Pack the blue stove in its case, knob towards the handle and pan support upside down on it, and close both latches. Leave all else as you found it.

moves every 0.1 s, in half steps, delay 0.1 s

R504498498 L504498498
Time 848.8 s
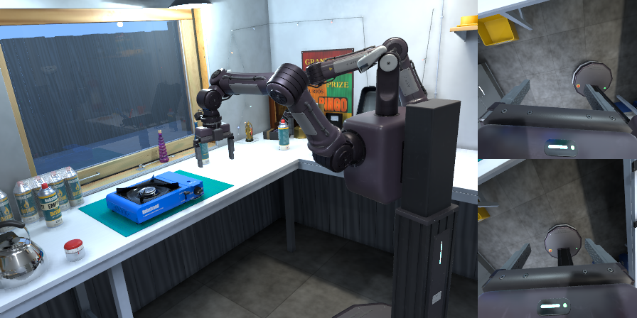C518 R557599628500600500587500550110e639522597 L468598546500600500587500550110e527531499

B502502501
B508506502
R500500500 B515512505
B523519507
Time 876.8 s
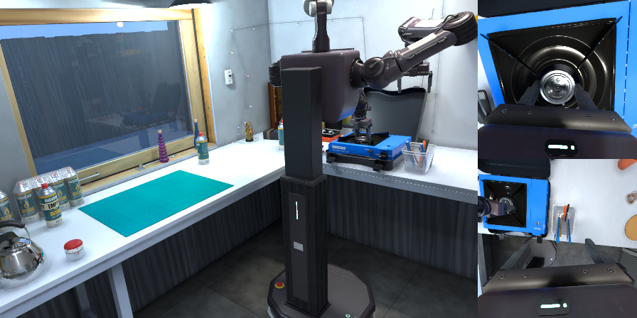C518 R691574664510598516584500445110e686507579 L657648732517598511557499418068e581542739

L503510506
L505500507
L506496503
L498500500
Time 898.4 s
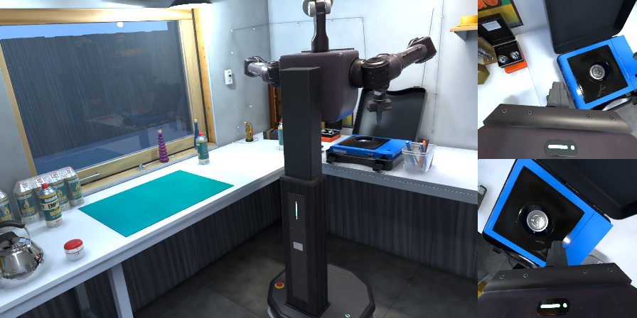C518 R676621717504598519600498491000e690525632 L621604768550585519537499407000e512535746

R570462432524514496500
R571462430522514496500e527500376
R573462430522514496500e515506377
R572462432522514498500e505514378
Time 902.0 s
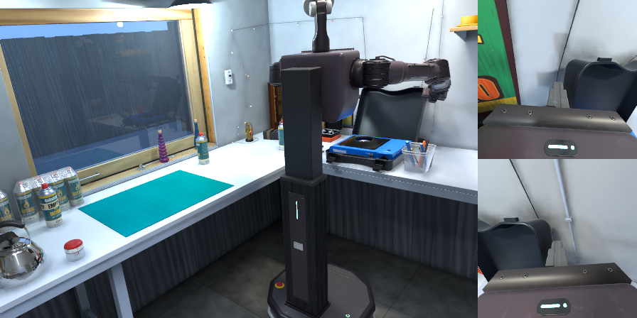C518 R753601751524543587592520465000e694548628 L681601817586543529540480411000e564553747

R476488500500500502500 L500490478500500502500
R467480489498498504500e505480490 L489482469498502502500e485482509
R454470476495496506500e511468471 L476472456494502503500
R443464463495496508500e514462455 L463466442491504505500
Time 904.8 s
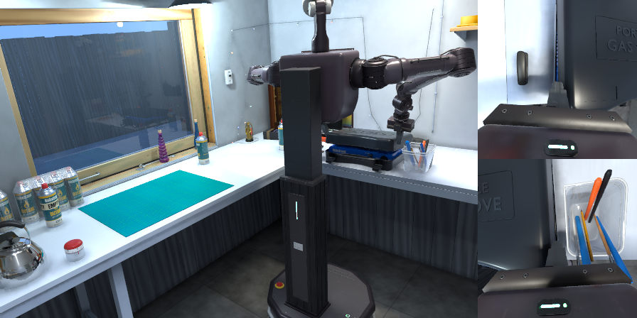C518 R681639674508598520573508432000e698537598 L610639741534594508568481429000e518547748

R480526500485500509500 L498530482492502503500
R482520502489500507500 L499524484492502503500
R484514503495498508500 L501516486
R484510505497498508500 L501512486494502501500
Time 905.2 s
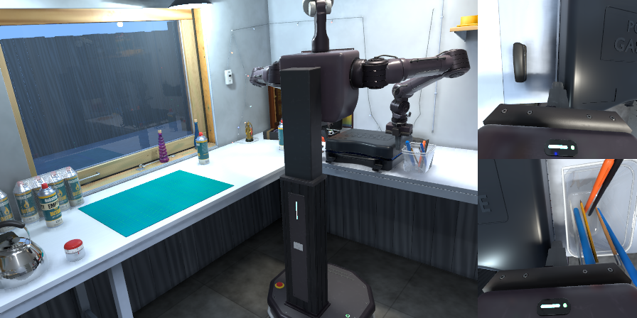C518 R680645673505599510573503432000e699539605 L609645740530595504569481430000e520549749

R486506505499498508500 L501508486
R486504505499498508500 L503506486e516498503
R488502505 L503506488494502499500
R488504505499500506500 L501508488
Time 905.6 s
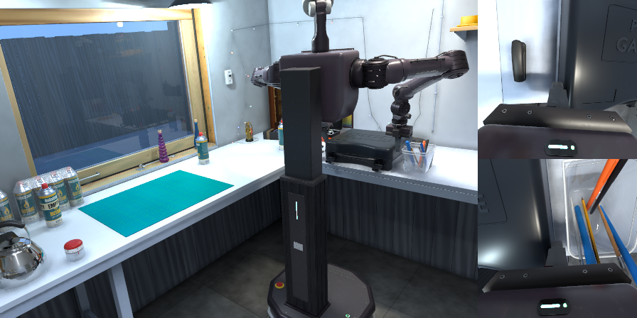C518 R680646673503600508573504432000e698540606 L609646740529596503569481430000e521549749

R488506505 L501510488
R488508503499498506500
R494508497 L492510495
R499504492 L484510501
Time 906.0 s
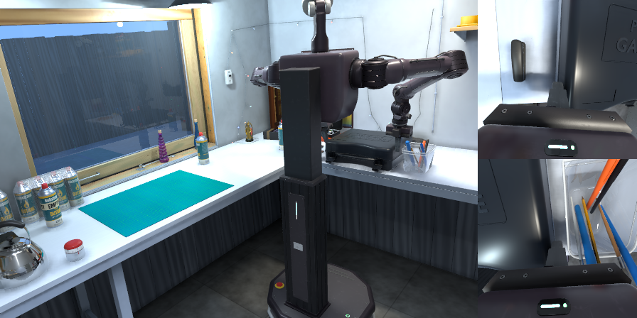C518 R680646673501600508573504432000e698540606 L609647740530595502569480430000e521549749

R499482494 L472506493498502502500
R497456494 L466496481502504502500
R481446486502498496500e499474484 L459490464510510505500
R464454475505494490500e500476480 L458484454515514509500
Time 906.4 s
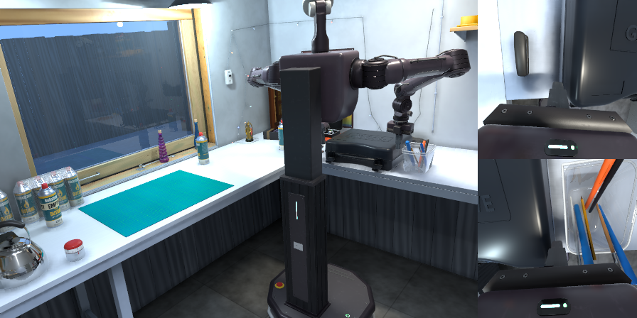C518 R678639672501600509574505432000e698537602 L602647736528596503566483427000e516549748

R449472463507490487500e500490482 L463480446519516512500
R436490458509488485500e499498486 L469478441519516510500
R428506455514488483500e501514494 L480478436518510506500
R425512461516486483500e500536498 L490478433514502499500
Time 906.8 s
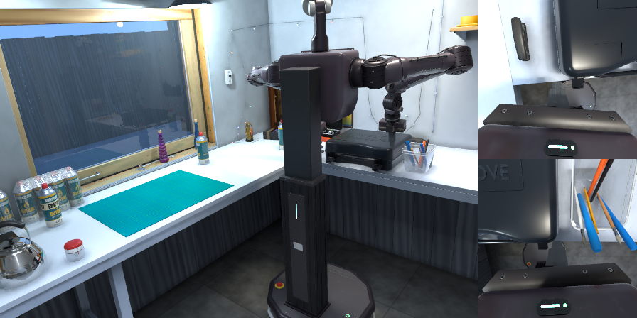C518 R665636663512598517579501439000e698537599 L595643724522596514559498419000e519548749

R436518470513488487500e502544504 L499482440508500497500
R452518480511490491500e500542504 L502486452504498496500
R473510490508494497500e500520496 L503492472
R490504495e501504494
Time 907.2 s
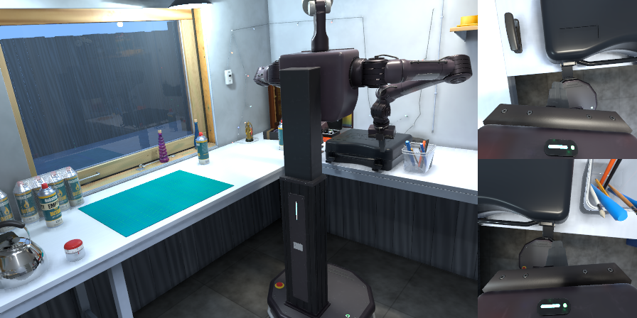C518 R655640659517595526584500445000e698544599 L595640714525595518560500420000e527550750

R498498500500500500500e498502500
R498498500
hold
hold
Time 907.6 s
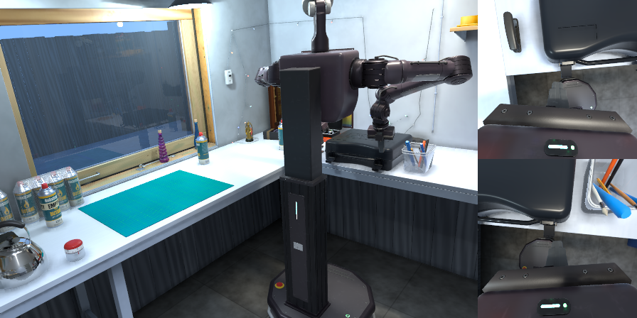C518 R654640659517595526584500445000e698545599 L595640714525595518560500420000e527549750

hold
L500500500
hold
hold
L498500498
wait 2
R492520503498504502540 L505518492498496502540
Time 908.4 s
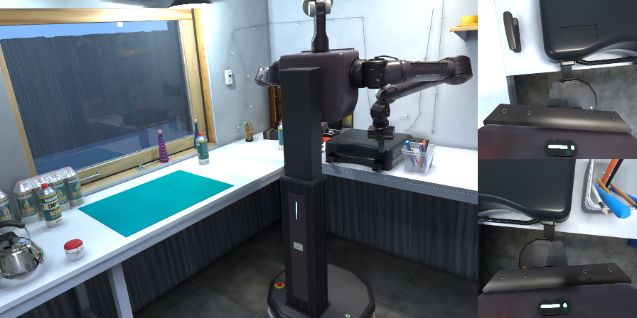C518 R655640659517595526584500445000e698545599 L596640714525595518560500420000e527549750

R485540511496506504540 L511538487496492504540
R483550514494508503540e498542544 L516550483495490506540
R483552514493510505540e490546539 L516554483495490508540
R483554512493510505540e491542537 L514552483495490506540
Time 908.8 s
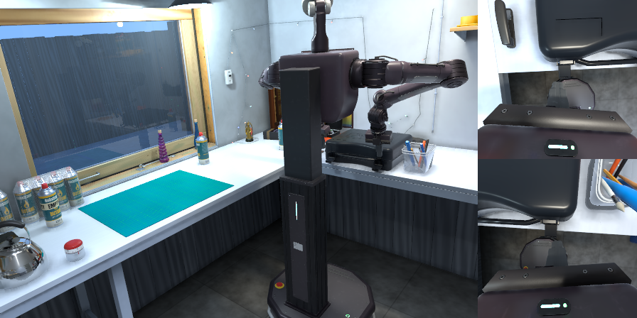C518 R652648661516596521581500441000e697553608 L598649711520597517564500423000e537556750

R485550511493508505540e491532533 L511548485495490506540
R489544509496506504535 L509544489496492504535
R495538506498504502500 L509540495498496502500
R498534504 L504534500e510512497
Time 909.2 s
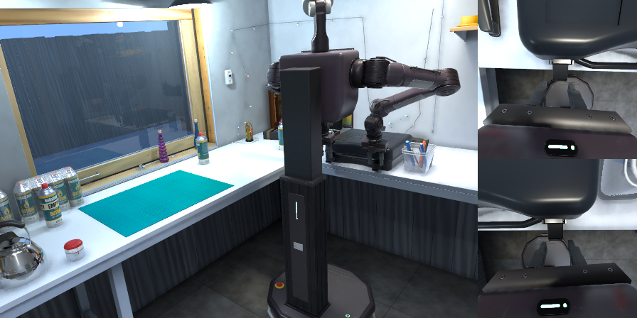C518 R649659664514598517577500436055e696559613 L601659709515598515569500428056e543562749

R502528504 L504528500e510508497
R502526504500500500500 L504524502
R502522504e496516498 L502522502
R502514500e497514494 L500514502
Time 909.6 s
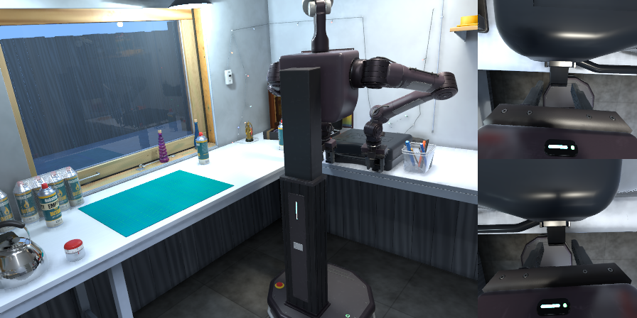C518 R650666665513598516577500436056e695562614 L602666710515598515569500428056e544564748

hold
hold
hold
R500498500500500500479 L500498498500500500479
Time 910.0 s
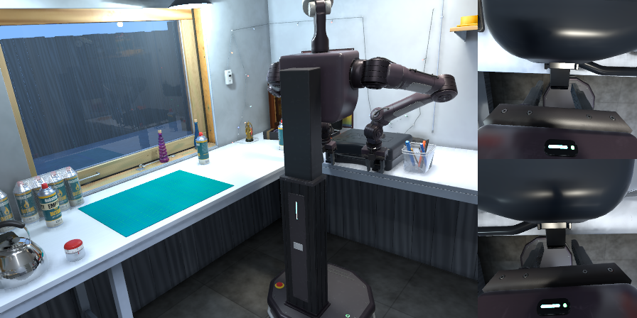C518 R650667665513598516577500436056e695563613 L602667710515598515569500428056e544564748

hold
R500498500 L500498500
hold
hold
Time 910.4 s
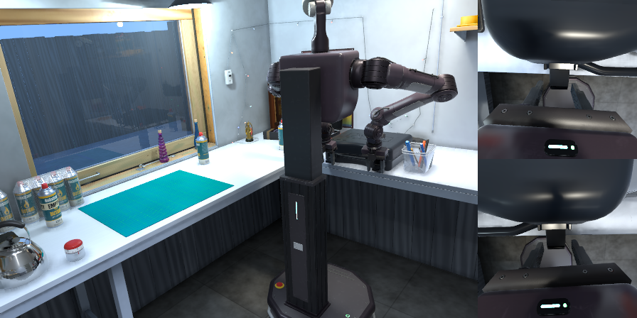C518 R650667665513598516577500436049e695563613 L603667710515598514569500428045e544564748

hold
hold
hold
R503496494 L496496502
R501490494 L494490499
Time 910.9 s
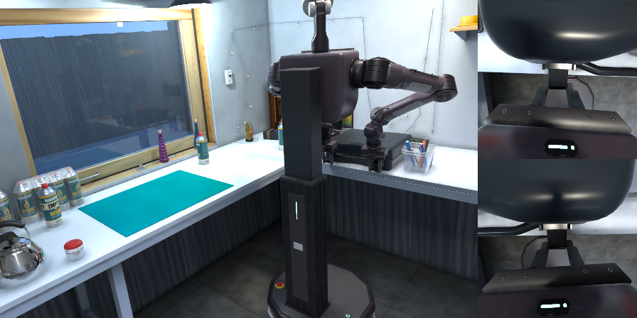C518 R650667666513598516577501436037e695563613 L603667710515598514569499428037e545564748

R501482494 L494482501
R502476496500500498497 L496476502
R506472499 L499472506502500500497
R510470503 L503472510
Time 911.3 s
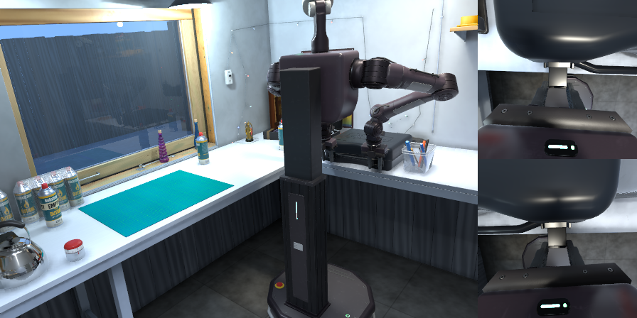C518 R650662666513598517577501436037e695561612 L603662709515598514569499428037e544562749

R514472505498500498500 L509472513502500500500
R515476509 L511476517
R515482509 L512480519
R515486509 L512486517
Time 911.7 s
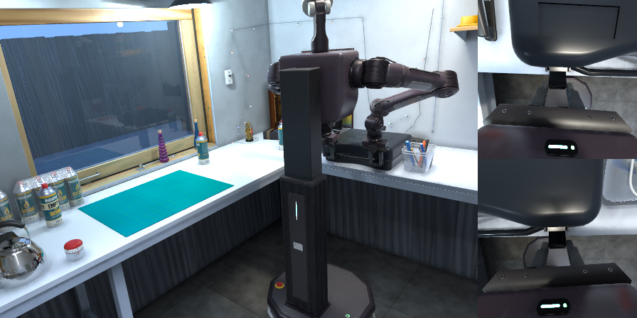C518 R652657668513598516577501436036e696559613 L605657712515598513569499428037e544560749

R515490509 L509494515e506488503
R513496507 L507498513
R510500503 L505500511
hold
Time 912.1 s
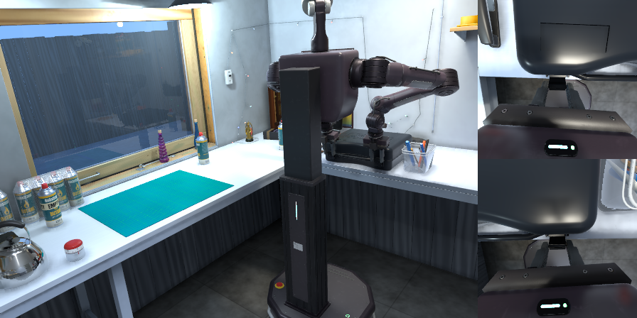C518 R653655669513598516577501436036e696557613 L606655713515598514569499428036e545558750

hold
hold
R500500500500500500500 L500500500500500500500
hold
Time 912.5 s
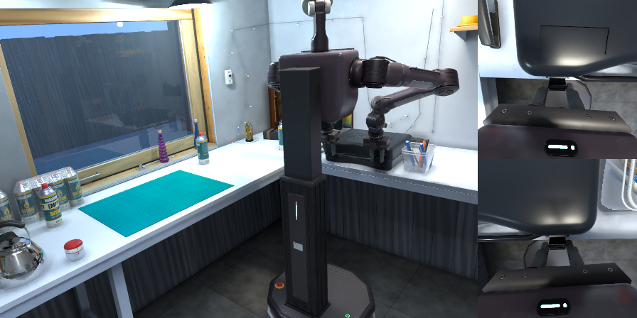C518 R653655670513598516577501436036e696557613 L607655713515598513569499428036e545558750

hold
hold
R498498498 L498498498
hold
hold
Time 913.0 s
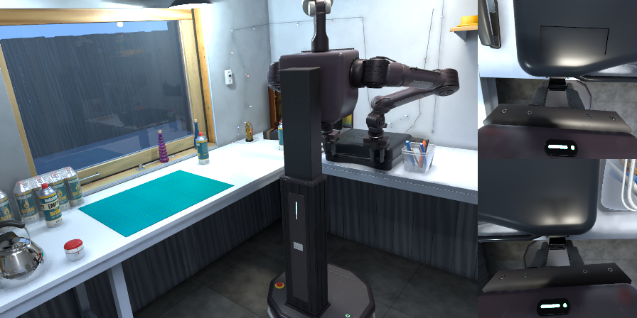C518 R653655670513598516577501436036e696557613 L607655713515598514569499428036e545558750

hold
R498500498500500500512 L498500498500500500512
hold
hold
hold
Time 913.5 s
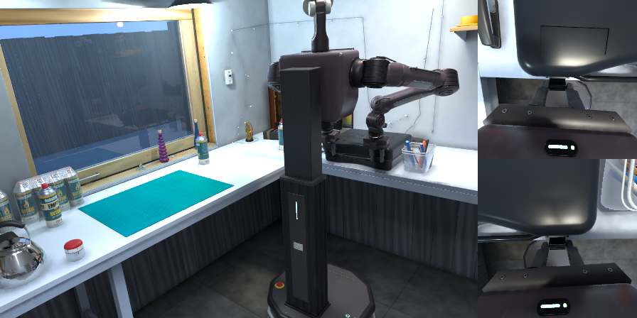C518 R653655670513598516577500436042e696557613 L607655713515598514569500428036e545558750

hold
R498498500
hold
hold
hold
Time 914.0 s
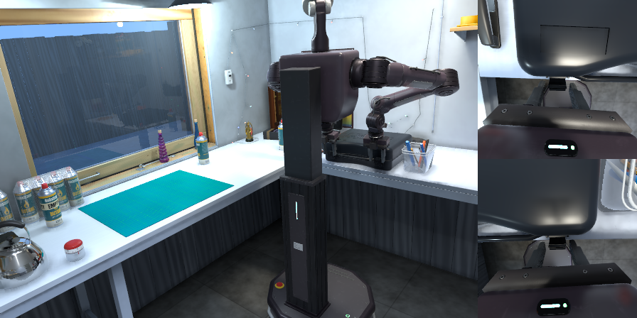C518 R653655670513598516577501436048e696557613 L606655713515598514569499428048e545558750

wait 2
R499486494502498498500 L496500498
R499468490505496494500 L494502497
R497448488507494493500 L490502495502500500500
R495434489511490491500 L489500491
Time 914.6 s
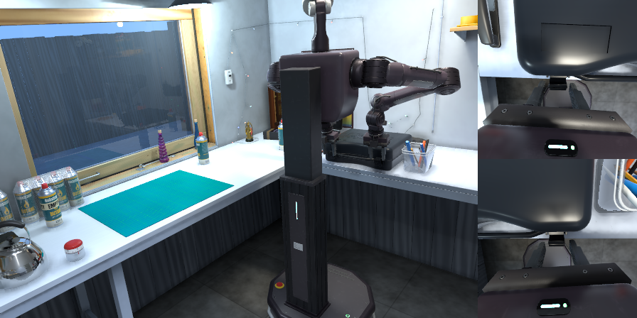C518 R653649668515597519579500438048e697555611 L606656713515598514569500428048e544558750

R504424498513486491500 L491500489
R517418512515482489500e511454465 L491500489
R535430533515482489500 L491498489
R549452559513488491500 L489498491
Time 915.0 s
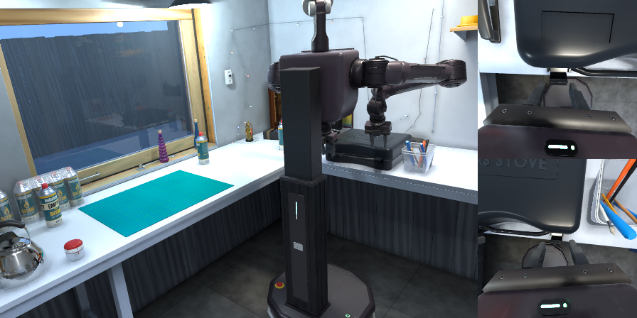C518 R657632671519593532586500448048e698546603 L604656711515598514569500428048e544559750

R559472578511494493500 L487500493
R563482584511496493500e499490508 L486500495
R560486586511498495500e501492516 L488500499
R556488587511498495500e502498524 L488500501
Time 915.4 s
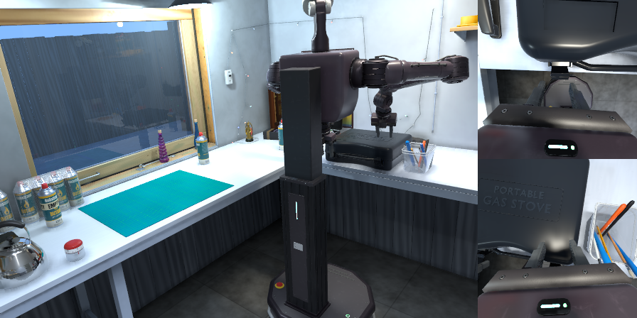C518 R671628689522589540587500451048e698544604 L601656710515598514569500428048e543559750

R548492591512498495500e497506534 L486500503
R542496594512500497500e494506546 L488498505
R531498599512502499500e493506558 L489498507
R521500604512502499500 L491500509
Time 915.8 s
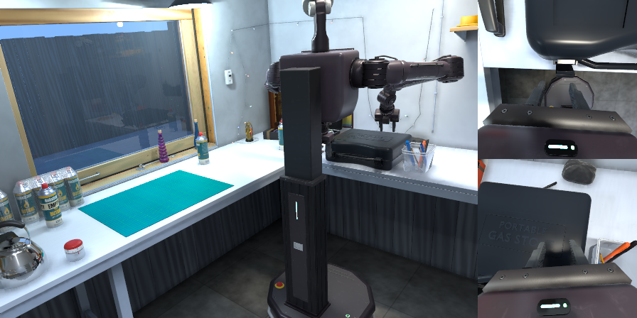C518 R681627710524585547588502452048e698545614 L599656711515598514569500428048e539558750

R511508603512502499500 L491500509
R503510603512504501500 L491498509
R495514602512504503500 L493500507
R489514601514504503500e465520577 L497500508
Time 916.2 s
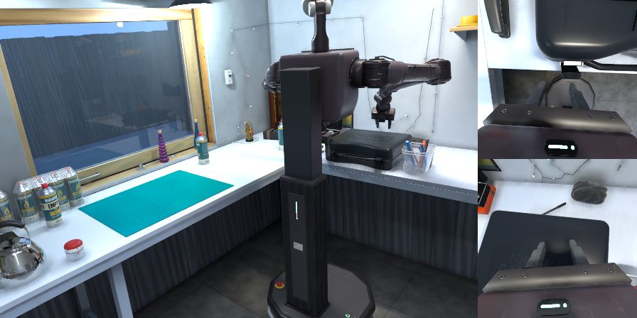C518 R683629734524581553586507450048e693550629 L597656714515598514569500428048e536558750

R489516601514504501500 L499500508
R489516601512504503500 L501498508
R487518601512506503500 L503498506
R487516601514506503500 L505498507
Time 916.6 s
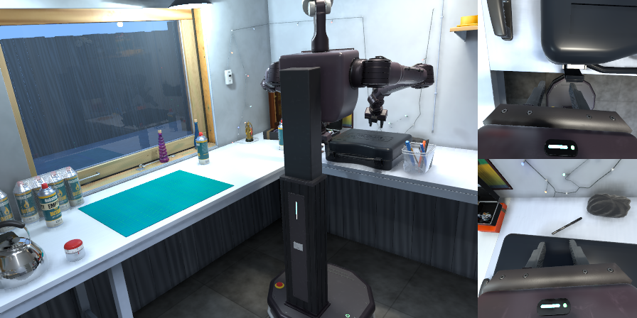C518 R681633757525576560584513448048e683555645 L598656716515598514569500428048e535557750

R484520591512504503500e429526574 L506498505
R481522577512504503500 L506498503
R478524546 L506498503
R477528506 L506498503
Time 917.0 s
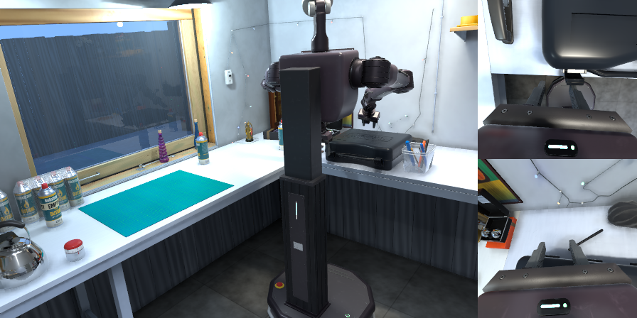C518 R678638774525572564583518447048e670560658 L599656717515598514569500428048e535557750

R483522486502500500500 L508498505
R491514485 L510498505
R495506489 L509500507
R493506491 L509500507
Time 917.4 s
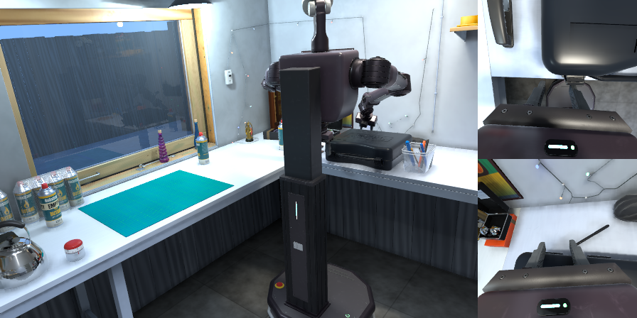C518 R675641772526571565583519447048e670562657 L601656719515598514569500428048e536557750

R491508489 L509498509
R489512487 L511498511
R487514485 L515498513
R486516483 L517498516
